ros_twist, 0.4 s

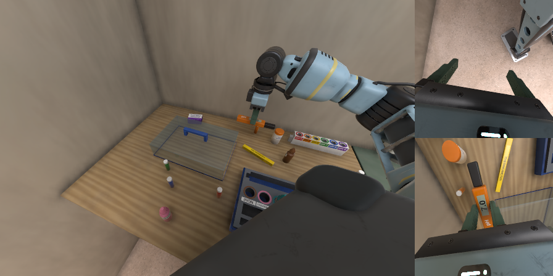R 499 -413 928, 0 0 -100, -62 79 0, 27. L 1 290 350, 33 -2 -94, -63 -75 -20, 110. Base. Camera 200 -38 1269, 62 -33 -71, -48 -88 0

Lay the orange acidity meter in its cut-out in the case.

right_twist: {linear: {x: 0.000, y: 0.000, z: 0.000}, angular: {x: 0.00, y: 0.00, z: 0.00}}
right_gripper: {position: 0.022}
left_twist: {linear: {x: 0.000, y: 0.000, z: 0.000}, angular: {x: 0.00, y: 0.00, z: 0.00}}
left_gripper: {position: 0.110}
cmd_vel: {linear: {x: -0.026, y: -0.016}, angular: {z: -0.030}}
